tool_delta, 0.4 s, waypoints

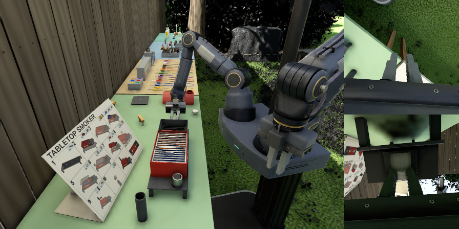R 8 572 979, -8 26 -96, 100 0 -8, 19. L 257 377 413, 0 100 0, 55 0 -84, 16. Base. Camera 675, 0 48 88, 100 1 0

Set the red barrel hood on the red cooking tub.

R495500500500500500507 L500500500 B500500500
